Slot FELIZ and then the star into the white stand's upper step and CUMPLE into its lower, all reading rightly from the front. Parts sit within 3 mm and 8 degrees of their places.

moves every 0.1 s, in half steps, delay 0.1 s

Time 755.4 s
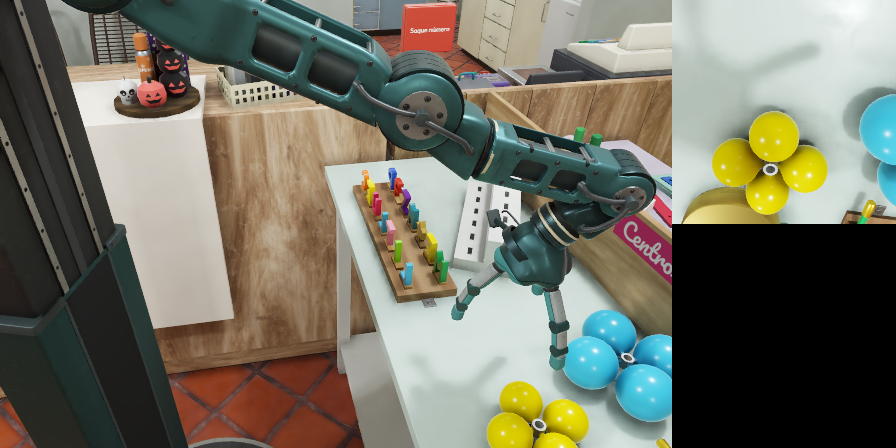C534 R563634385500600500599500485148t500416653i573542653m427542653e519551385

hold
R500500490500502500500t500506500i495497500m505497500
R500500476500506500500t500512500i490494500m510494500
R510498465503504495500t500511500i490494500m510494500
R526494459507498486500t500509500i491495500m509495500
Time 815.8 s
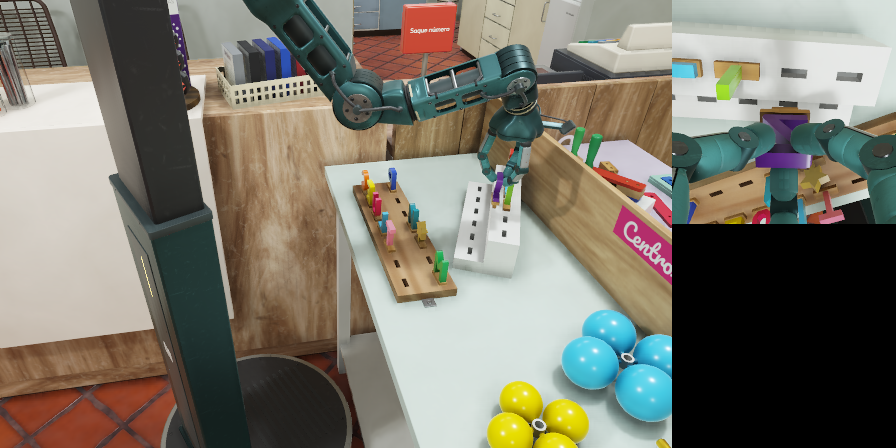C534 R584627474495600501429498430015t500484651i512507651m485509652e510580469

R508520496499502497500
R499510502
hold
hold
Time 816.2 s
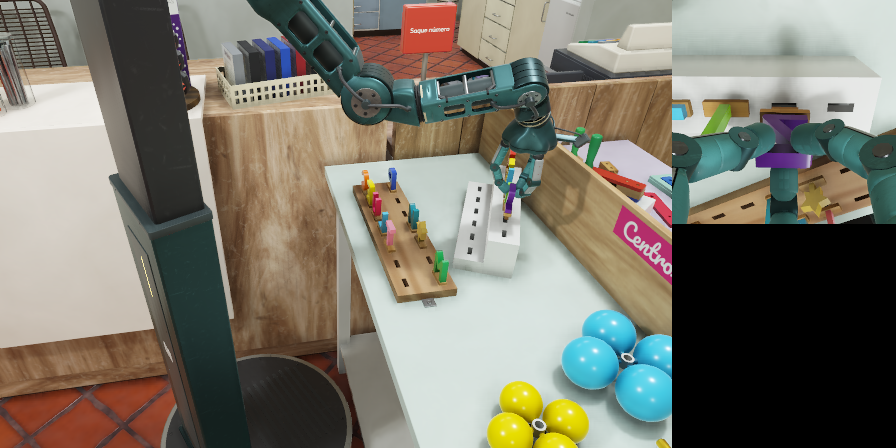C534 R586630473496600501427498432015t500484651i512507651m485509652e511579469

R503502499
R501506498501498498500
R500508500
R500510500
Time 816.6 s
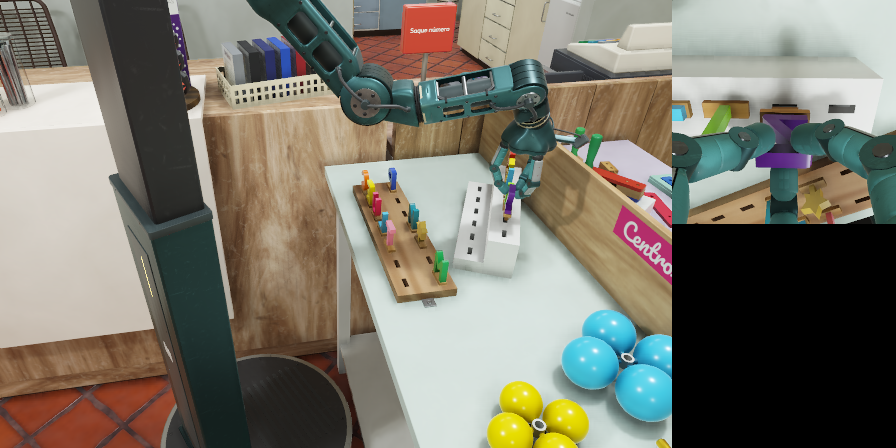C534 R586631473497600502428499431015t500484651i512507651m485509652e510580469

R500512500
R500514500
R500514500
R500512500
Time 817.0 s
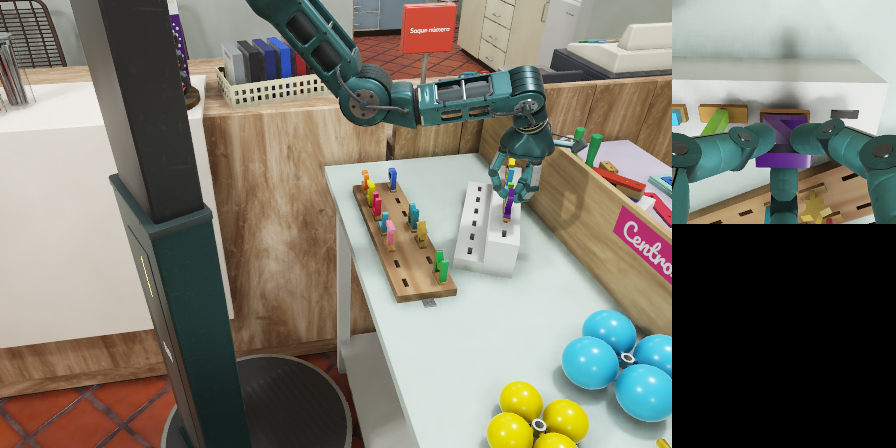C534 R586633473497600501428499431015t500484651i512507651m485509652e510580469

hold
hold
R500500500
hold
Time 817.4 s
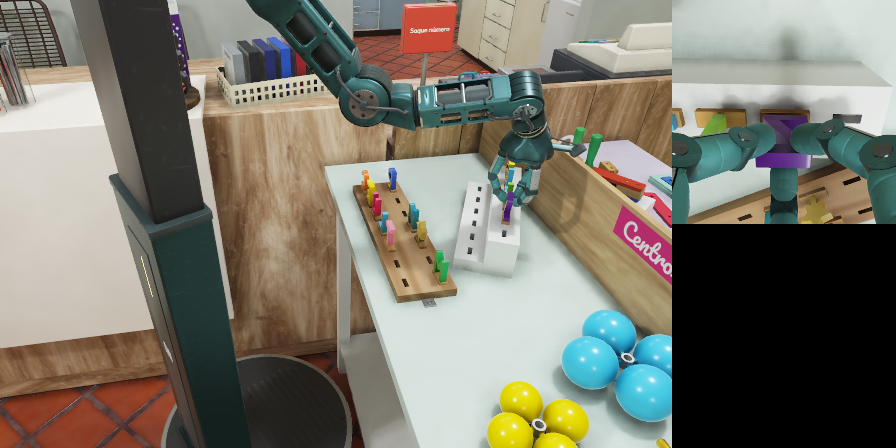C534 R586635473497600501428499431015t500484651i512507651m485509652e510580469

hold
Rt500499500i499500500m503498499
Rt500495501i504502501m499501500
Rt500493501i507504501m496503500
Rt500493501i508505501m495503500
Rt500496501m496502501
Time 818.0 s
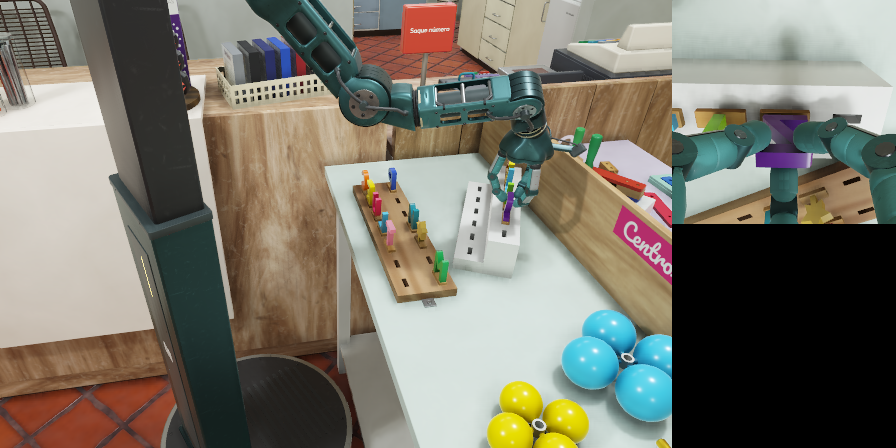C534 R587635473497600501428499431021t500480652i515509652m483510652e510580469

Ri503502501
R500498500
R500494500
R500482500i499500500
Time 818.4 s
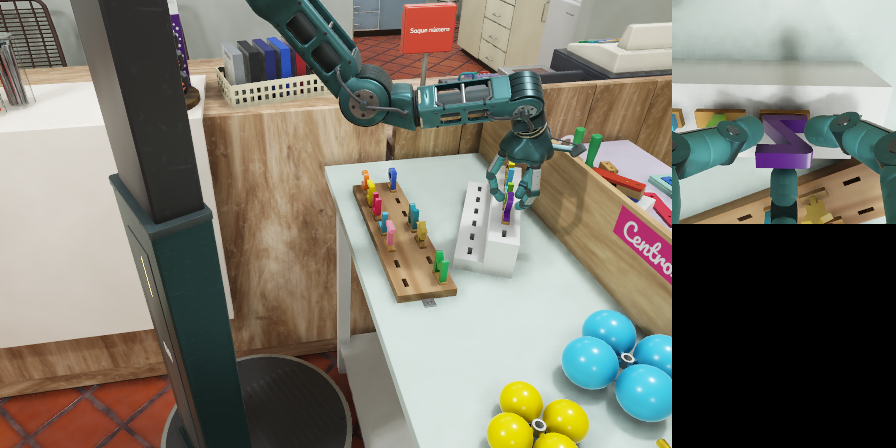C534 R587635473497600501428499431031t500476653i521512653m479512653e510580469

R494470501500498500500
R472458502500492500500
R444454503500484500500
R420472503500476500500
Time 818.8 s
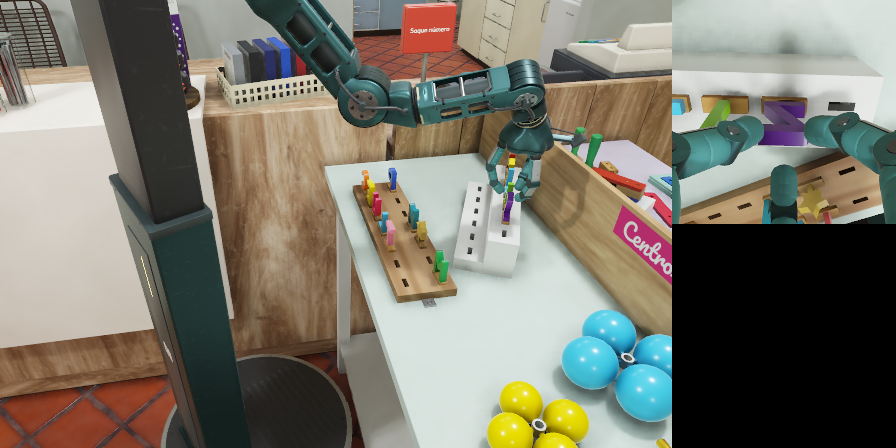C534 R583628473498600501431499428031t500476653i520512653m479512653e506583469

R407494504501472498500
R402512505500470500500
R403524506500470500500
R406536505500470500500
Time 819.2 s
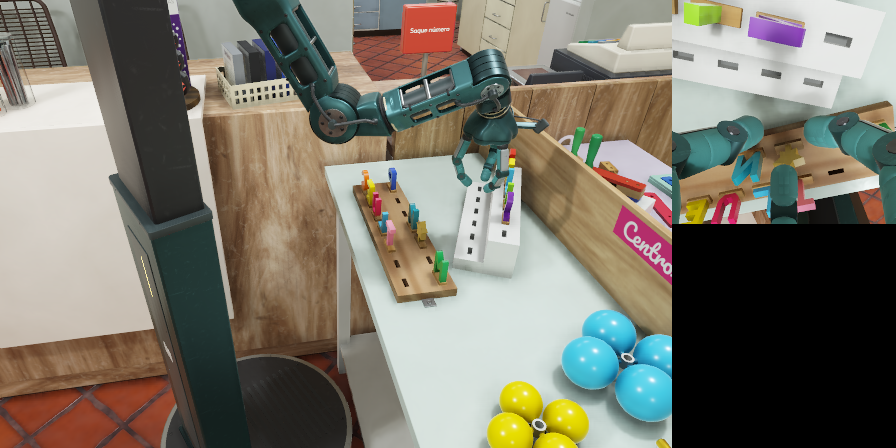C534 R563626473499600501447500415031t500476653i520512653m479512653e491592470

R412546504498472499500
R426560505498476499500
R443574504500482500500
R467582502
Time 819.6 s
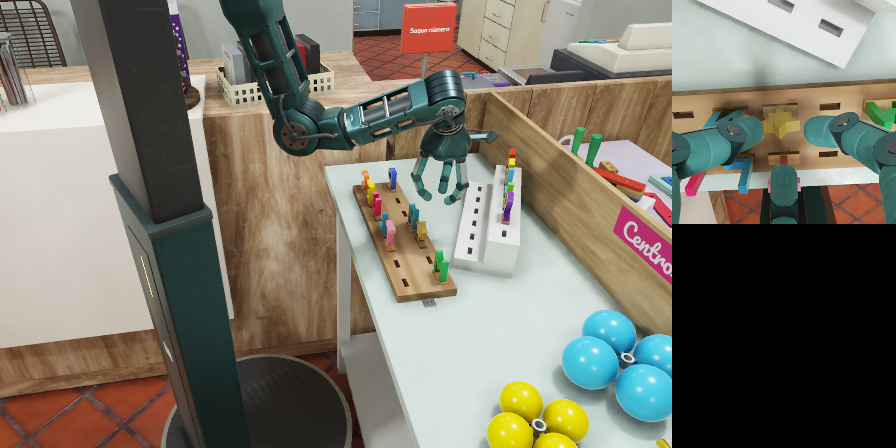C534 R548636474501600500463500407031t500476653i520512653m479512653e479596471

R490580500
R501562498499498502500
R503540499
R502518501500500500500
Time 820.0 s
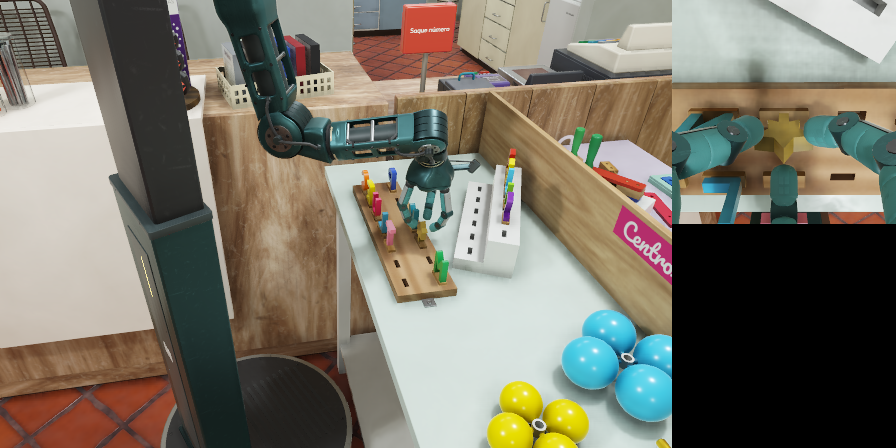C534 R543652474500600500467500406031t500476653i520512653m479512653e473597472

hold
hold
hold
Rt500504500i497498500m503498500
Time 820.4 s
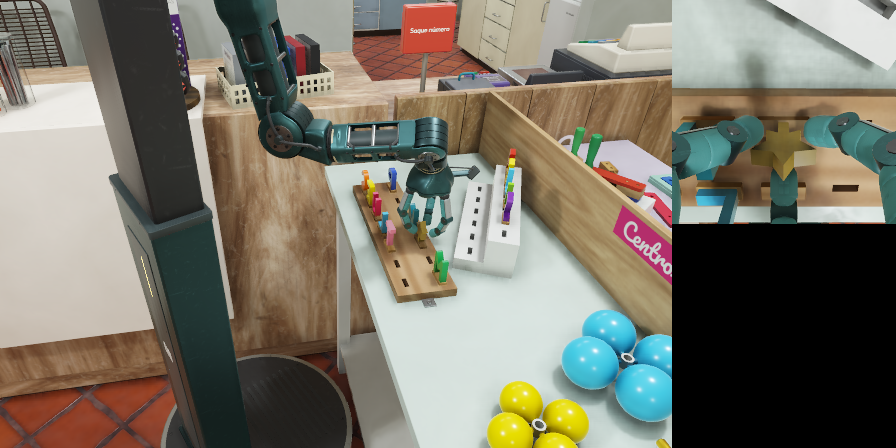C534 R543654474500600500467500406031t500476653i520512653m479512653e473597472

Rt500506500i495497500m505497500
Rt500506500m505497500
Rt500501499i499499499m502499499
Rt500505498i494497497m506496497
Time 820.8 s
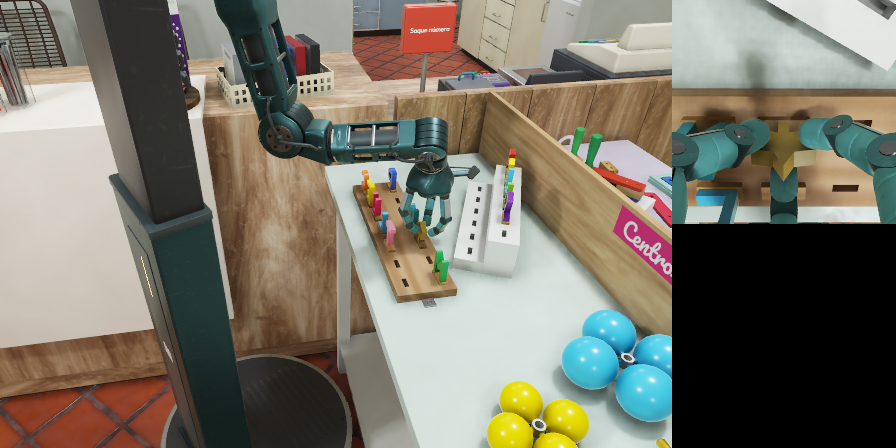C534 R543654474500600500467500406020t500482653i516509653m484510653e473597472

Rt500506498i493496497m508496497
Rm507496497
R500496500
R500490500
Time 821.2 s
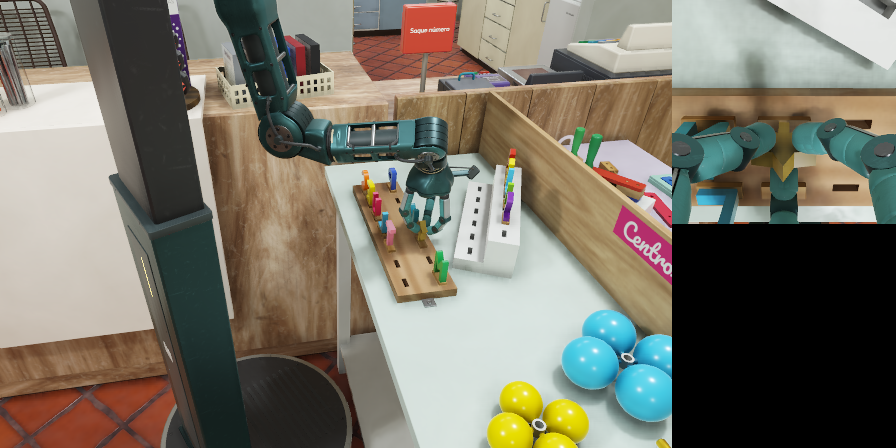C534 R543654474500600500467500406015t500485652i513507651m485509652e473597472

R500476500
R504462498500502500500
R527444489500510500500
R554432479502518501500
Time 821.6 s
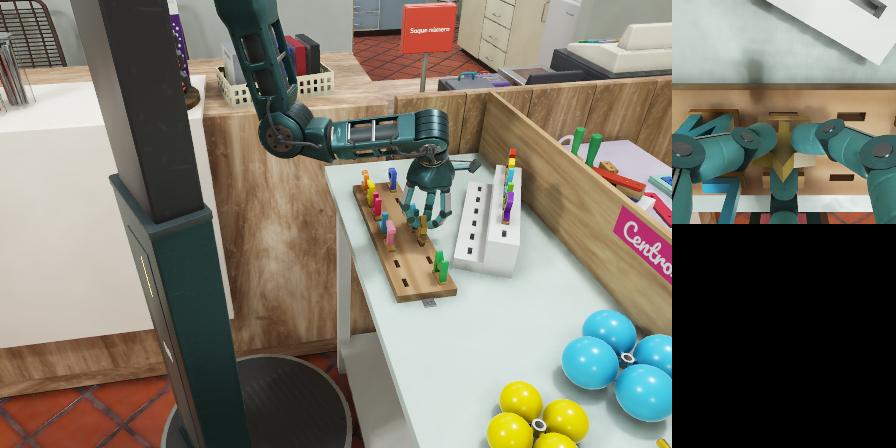C534 R544648474500600500465500406014t500485652i512507651m485509652e476597472

R574432471501526503500
R587442466501530503500
R597452462501534503500
R598460461501534503500
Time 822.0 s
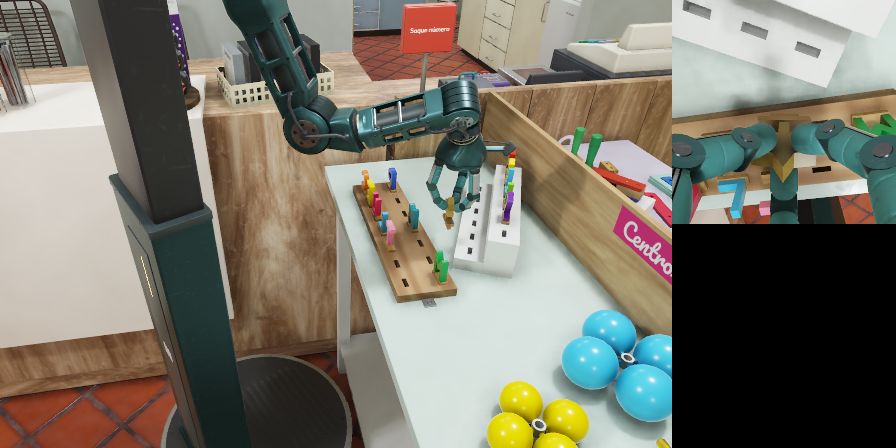C534 R561634468498600501448500415014t500486652i512507651m485509652e493591467

R597472462501534503500
R589488467499532502500
R559510478497522501500
R528524491498510499500
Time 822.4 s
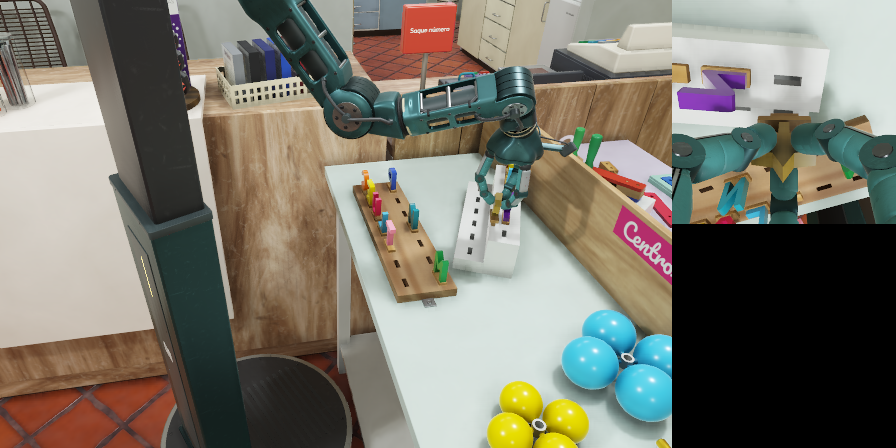C534 R579629461496600502430498428014t500486652i512507651m485509652e506582464

R507520497
hold
hold
hold
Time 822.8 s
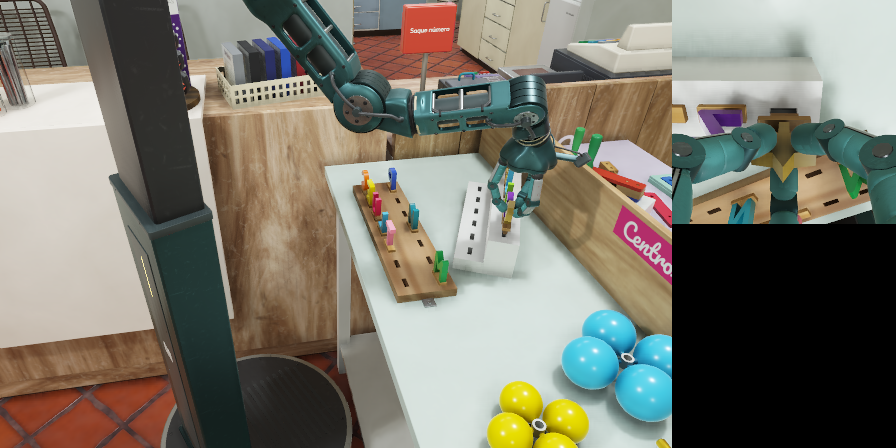C534 R582633459496600501427498432014t500486652i512507651m485509652e508581463

R500504500501500498500
R500508500502500497500
R500510500
R500510500
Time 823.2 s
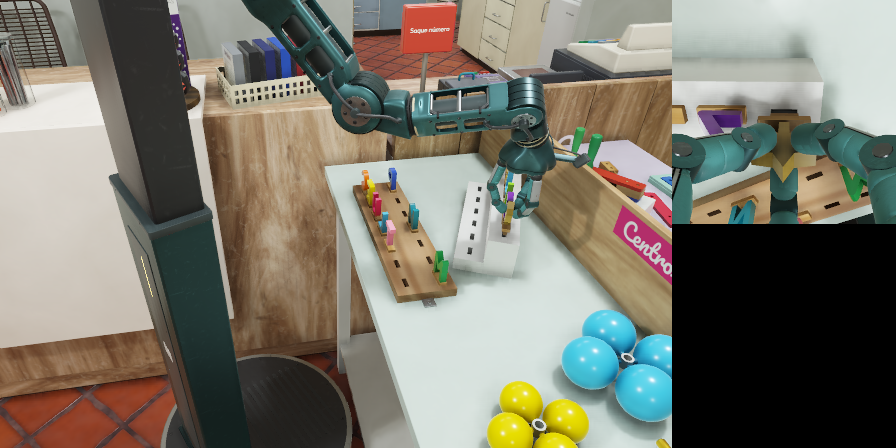C534 R582634459497600502427500432014t500486652i512507651m485509652e507581463

R500510500
R499514502
R499514502
R500512500
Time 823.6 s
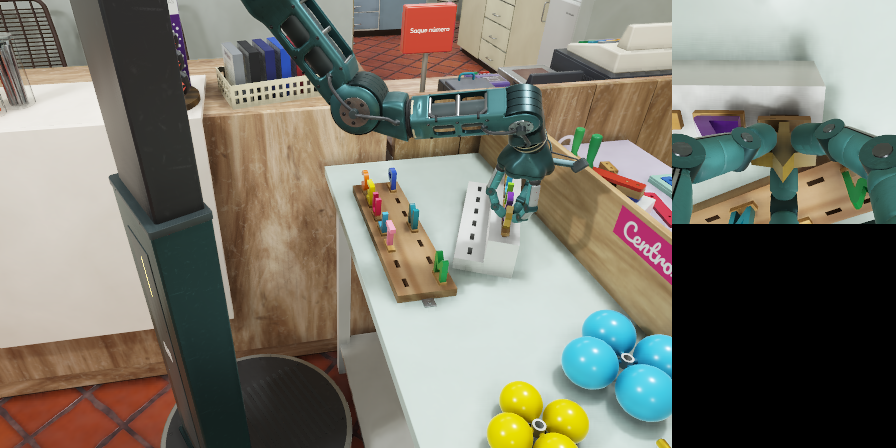C534 R582637459497600502427500432014t500486652i512507651m485509652e507581463

R500508500
hold
hold
Rt500501499i498499499m505497497
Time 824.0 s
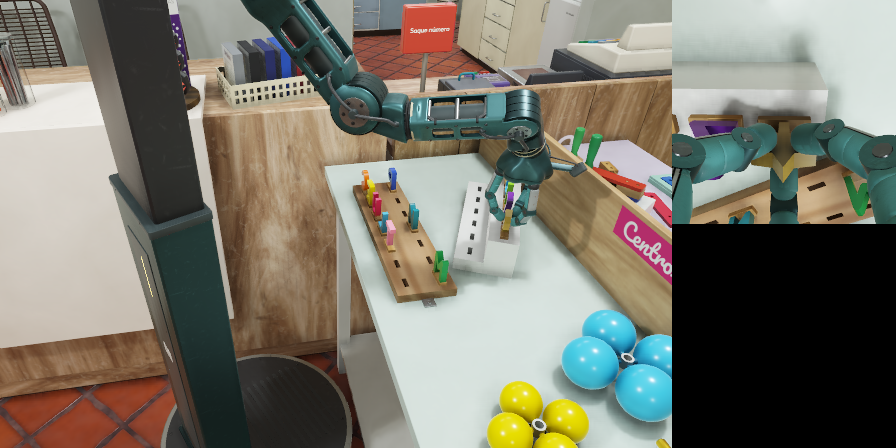C534 R582638459498600502427500432014t500486652i512507651m485509652e507581463

Rt500497500i502501500m501499499
R500500500t500493501i506504501m497502500
Rt500492501i508504501m496503500
Rt500493501i507504502m495503501
Rt500497500i504502501m497502500
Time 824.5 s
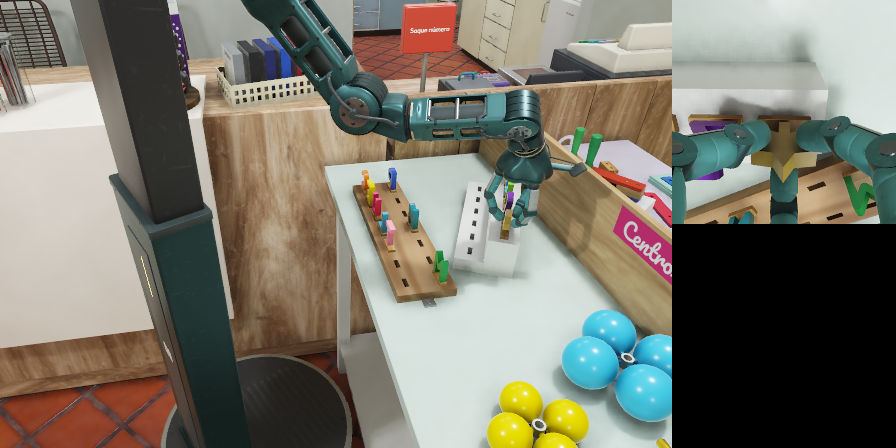C534 R582638459498600502427500432023t500480652i517510652m482510652e507581463

hold
hold
R500498500
R500496500
R499486502
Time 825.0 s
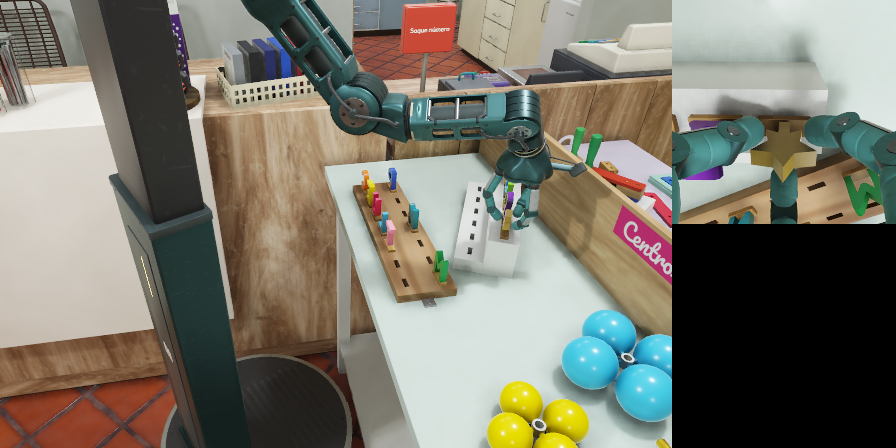C534 R582638459498600502427500432031t500477652i521512653m479512652e507581463

R498470503500496500500
R490458510499480497500
R478450524501454496500
R466458535498434492500
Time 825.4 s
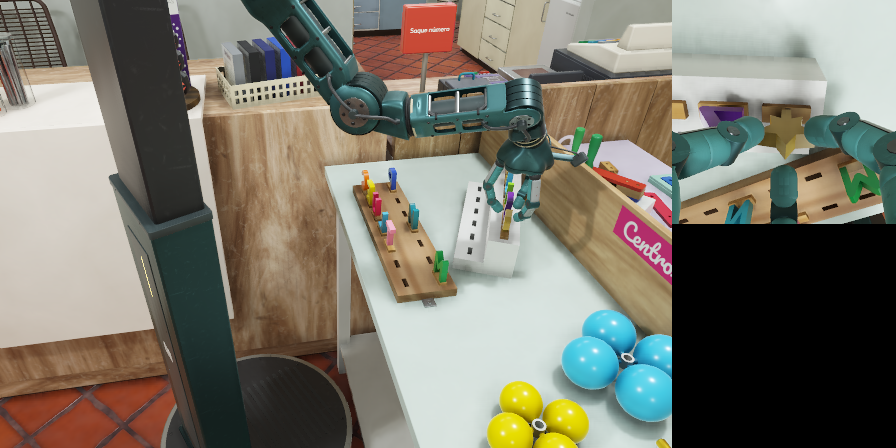C534 R582632460499600502431500427031t500477652i521512653m479512652e507582463

R463472540494426484500
R460484540490428479500
R461492539487430474500
R461496539484432470500
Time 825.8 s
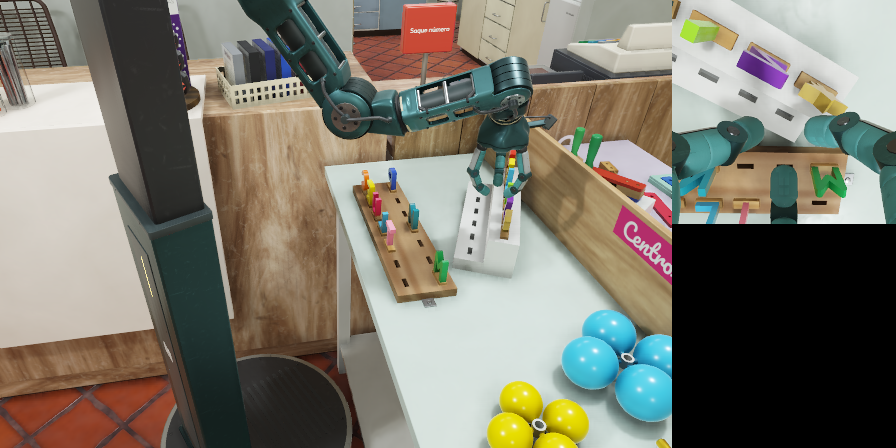C534 R573625469512599499482501402031t500477652i521512653m479512652e500587467

R462500537481434467500
R463502535478436465500
R464504534475440463500
R464506534473440462500
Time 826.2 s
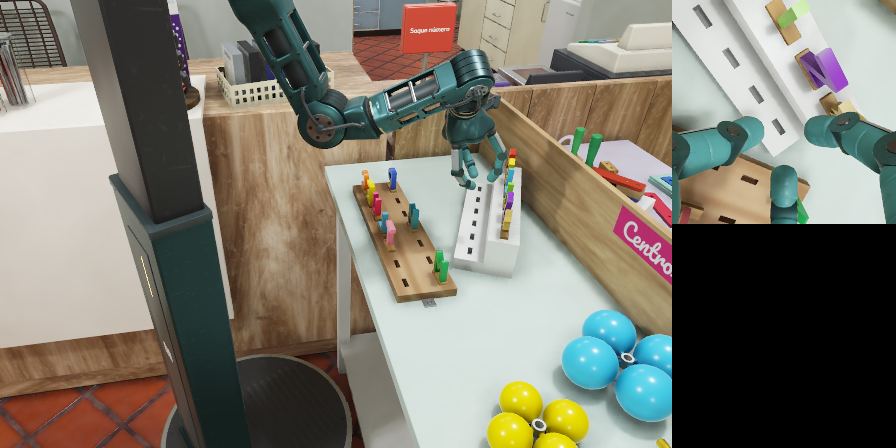C534 R566625477539592496529484406031t500477652i521512653m479512652e486594472

R464506534471440465500
R463508535470440469500
R464510538468440473500
R464510538467440477500
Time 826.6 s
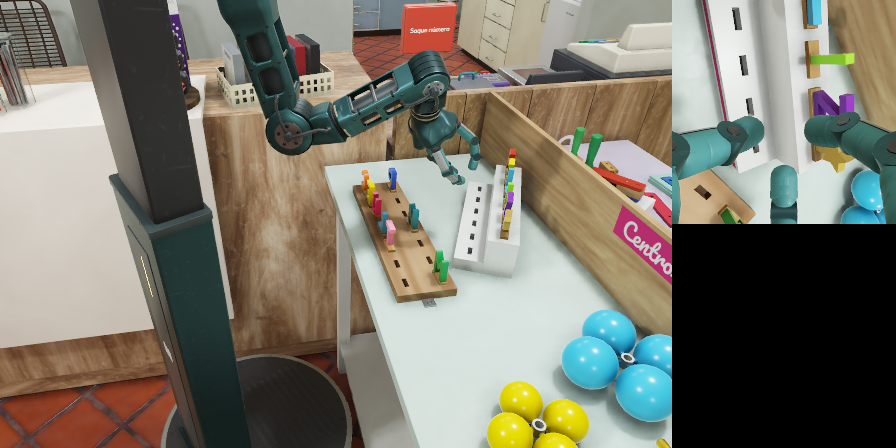C534 R558626484562579501558455432031t500477652i521512653m479512652e471598476

R464510538467438482500
R464512538467440484500
R464512538468440487500
R464512538466440489500
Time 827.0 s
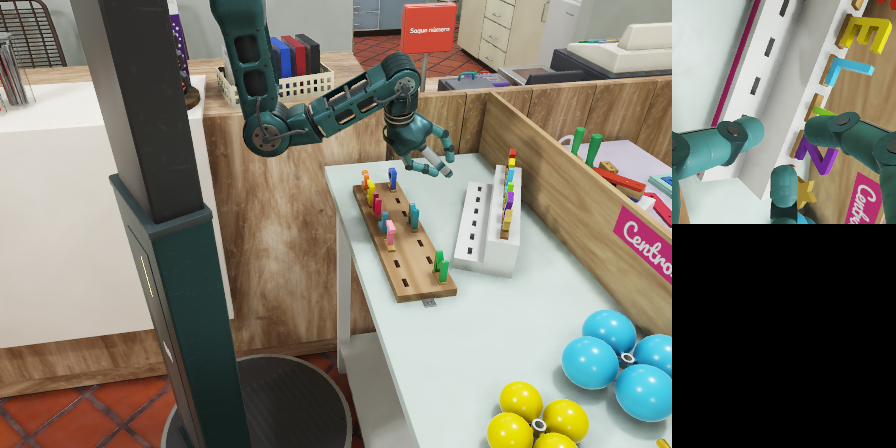C534 R552628492569571511571436471031t500477652i521512653m479512652e463599477

R465512537467440492500
R465514537469440493500
R467514538469440496500
R467516538470438498500
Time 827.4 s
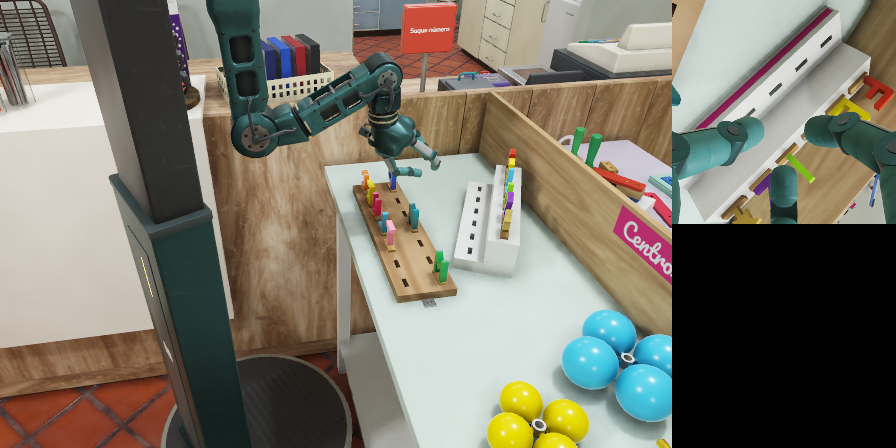C534 R544630500567571524568429519031t500477652i521512653m479512652e457599476

R467516538470438498500
R467516538471438499500
R467516538473438501500
R468516536473436503500
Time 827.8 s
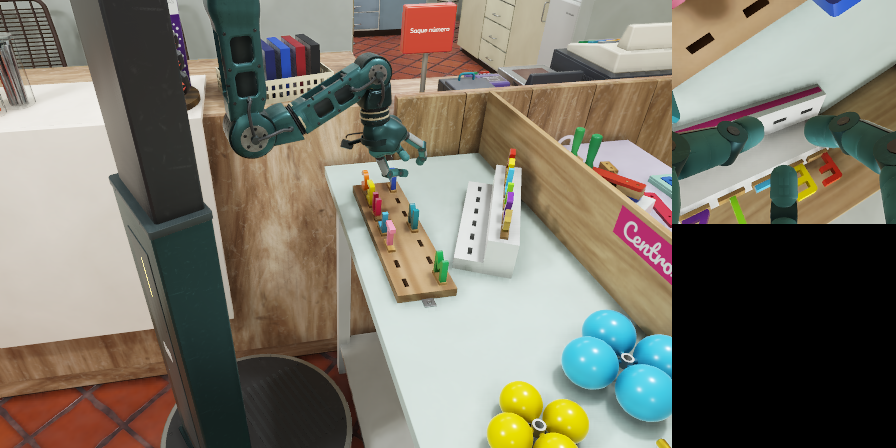C534 R536634509554577536548438562031t500477652i521512653m479512652e455599476

R469516537472436505500
R471518538473436508500
R470518535473434511500
R470520535475434512500
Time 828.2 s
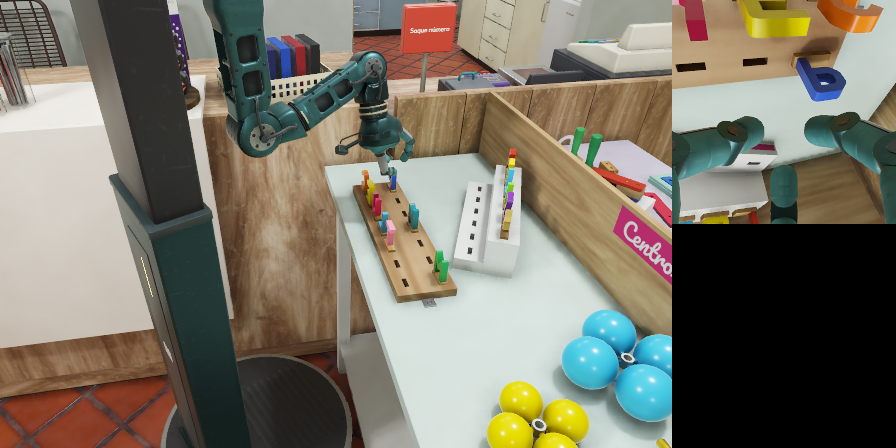C534 R529638517533586540513454588031t500477652i521512653m479512652e458599477

R472520537475434515500
R472522537476434517500
R473524535477434518500
R474528533478438524500
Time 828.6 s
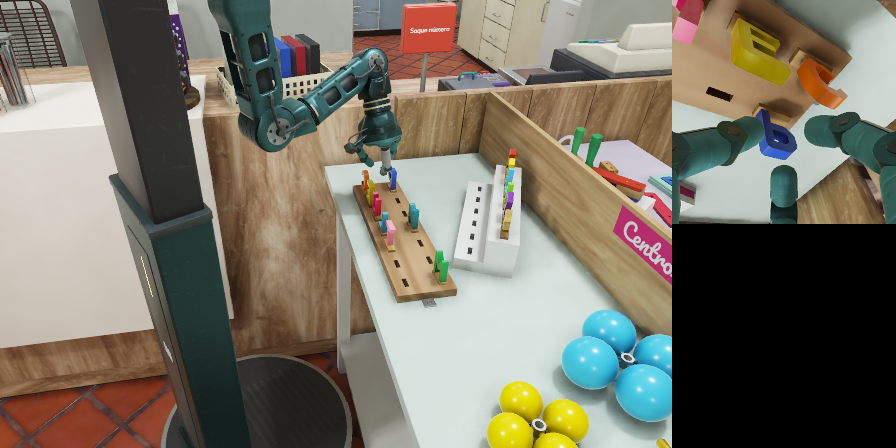C534 R522643524505595532471471591031t500477652i521512653m479512652e464599482

R477530530478444528500
R484530523481458523500
R492530511487478515500
R498524503494492508500
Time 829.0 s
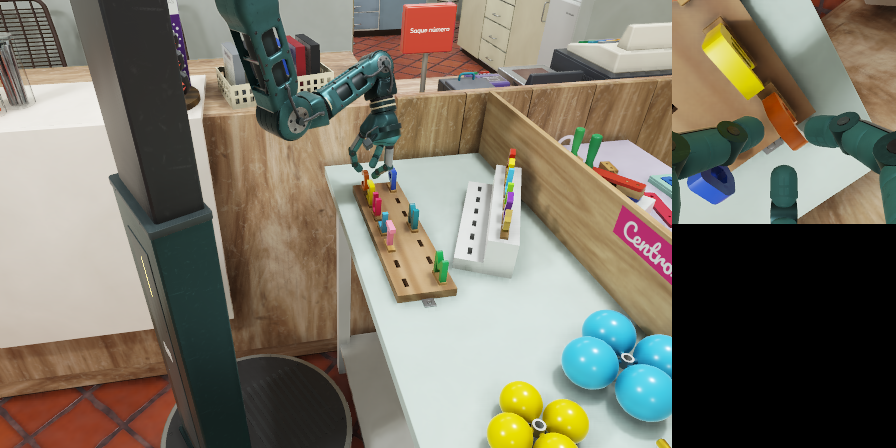C534 R516649530478597513441476577031t500477652i521512653m479512652e471597491

hold
hold
R500500500
hold
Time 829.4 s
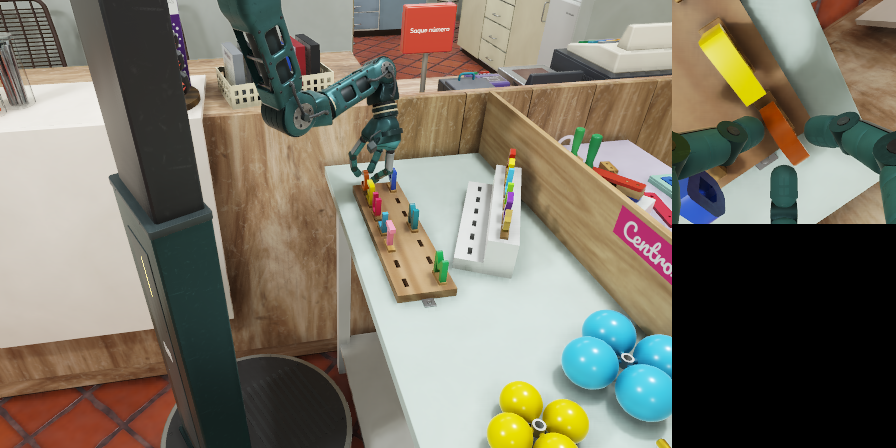C534 R516652530474596509439476576031t500477652i521512653m479512652e473596492

Rt500505500i495497500m504498500
hold
Ri495497500
Rt500504500i496498499m504498500
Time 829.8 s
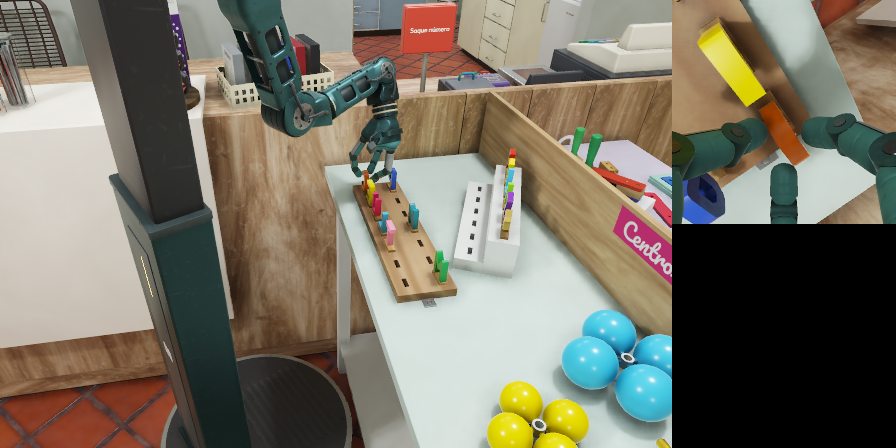C534 R516652530474596509439476576024t500480652i518510653m482511652e473596492

Rt500501500i498499499m501500500
Rt500503498i494497497m505497498
Rt500504498i493496497m505497497
Rt500505498i493496497m506497497
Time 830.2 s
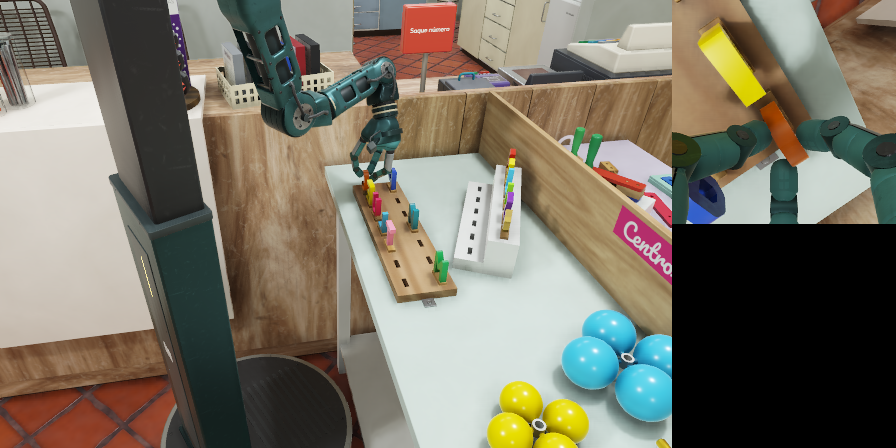C534 R516652530474596509439476576018t500483652i515509652m485509652e473596492

R500496500
R500492500
R500484500
R500470500501502498500
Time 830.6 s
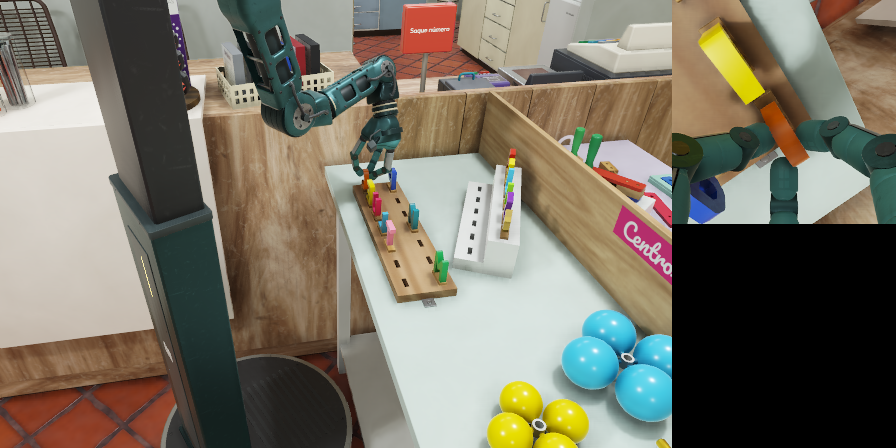C534 R516651530474596509439476576016t500485651i515509652m486508651e473596492

R503454499511510488500m503498499
R508442496524522473500
R515440493531536463500
R522444493532548464500
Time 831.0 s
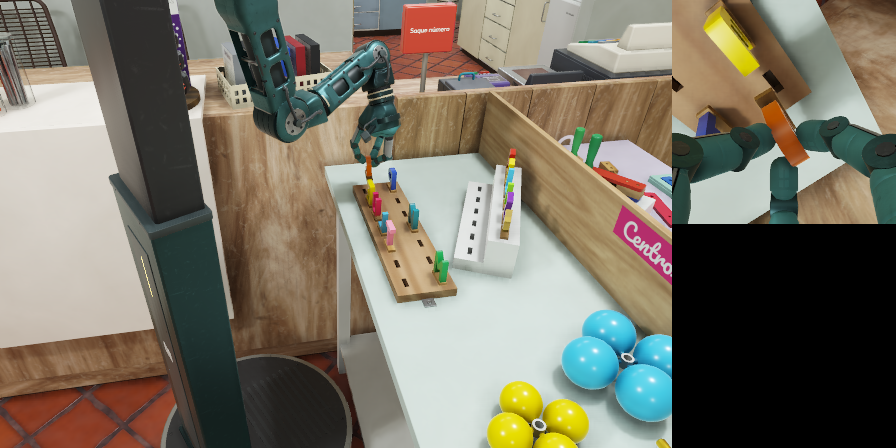C534 R518639530494596526447474581016t500485651i515509652m486508651e466598486

R529454496534556472500
R533462498534558480500
R537468499532560486500
R539470500532562488500
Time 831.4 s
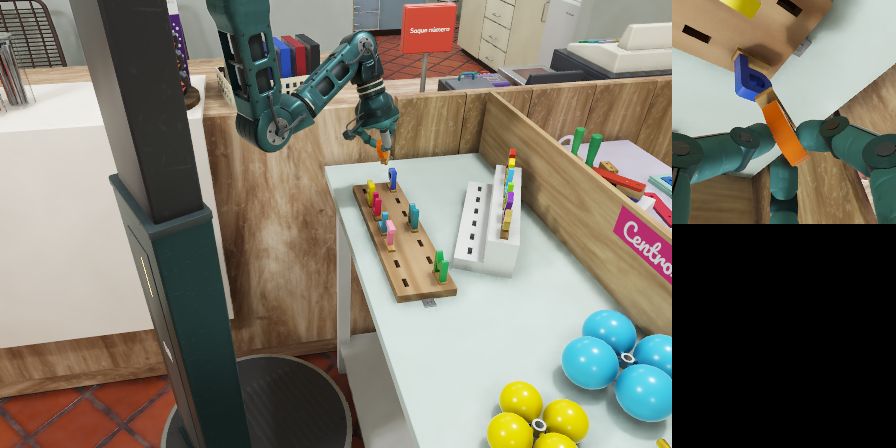C534 R525631530522587543474462589016t500485651i515509652m486508651e462599481

R540474499535560492500
R540476499537560496500
R542478500536560501500
R544478499537558503500
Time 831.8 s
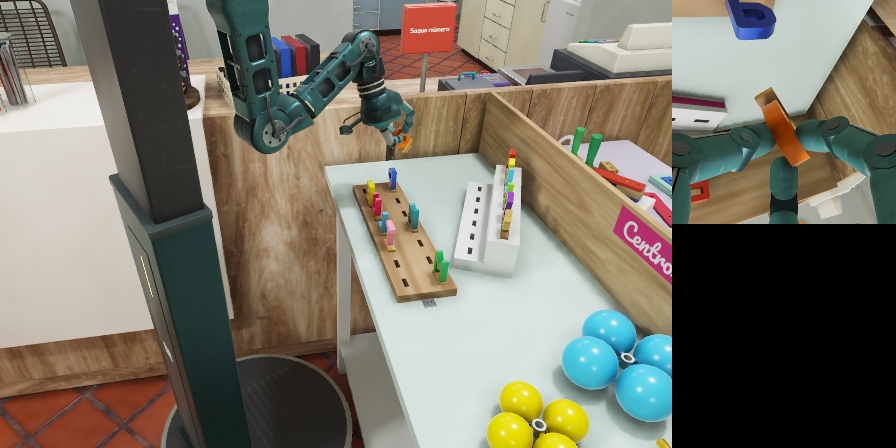C534 R534625530547574549512440579015t500485651i515509652m486508651e461599480

R546482500537556506500
R546482500538556509500
R546484500535556512500
R547484499536556515500
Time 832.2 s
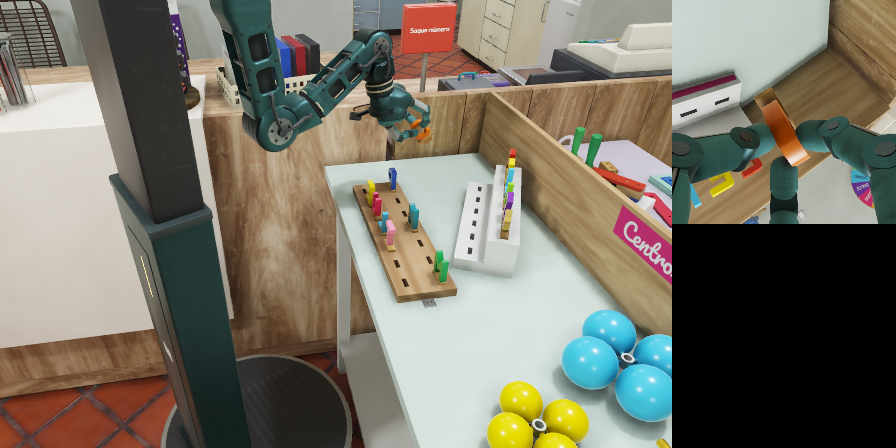C534 R546620530564564543547423544015t500485651i515509652m486508651e466599482

R548486501536556518500
R548488501534554521500
R549490500532554524500
R549490500531556526500
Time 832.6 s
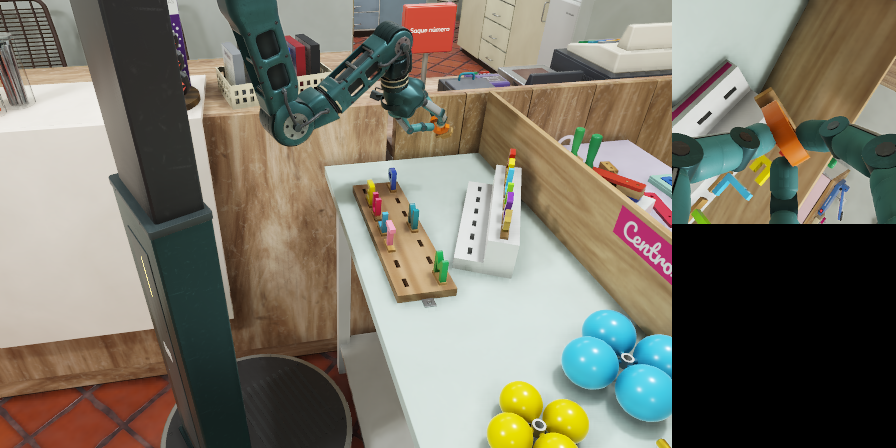C534 R556617530570565531568427500015t500485651i515509652m486508651e475597486

R548490501528556529500
R548492501525556534500
R546494500520556538500
R546496500514556539500
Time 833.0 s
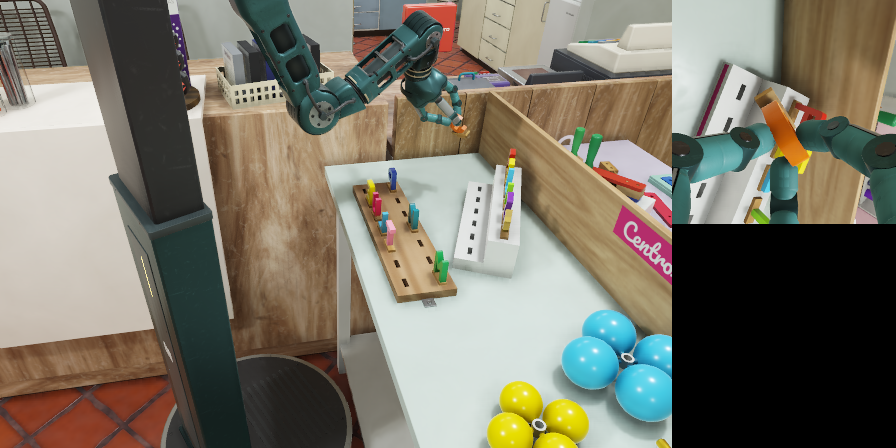C534 R566616530562577515575449458015t500485651i515509652m486508651e489591490

R543498501510556541500
R542500502506558543500
R542502502502560543500
R543504501498560538500
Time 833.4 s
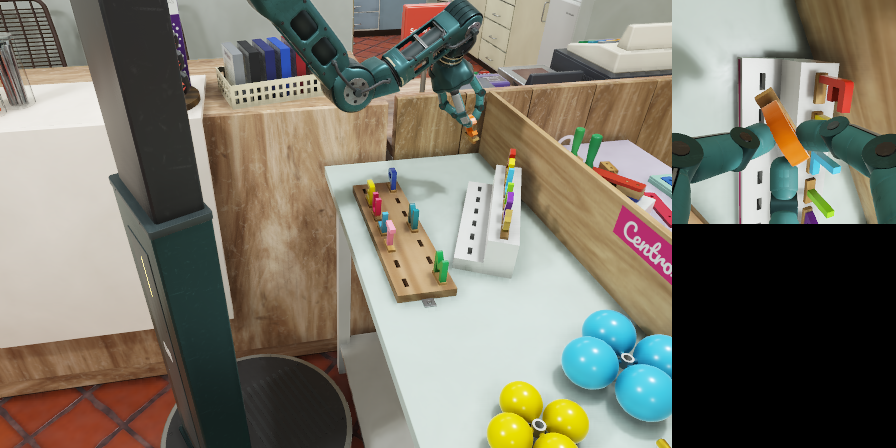C534 R574617530541591499564471429015t500485651i515509652m486508651e502584494

R543512501496562531500
R543522501497564522500
R534528500498554513500
R520532499499534504500
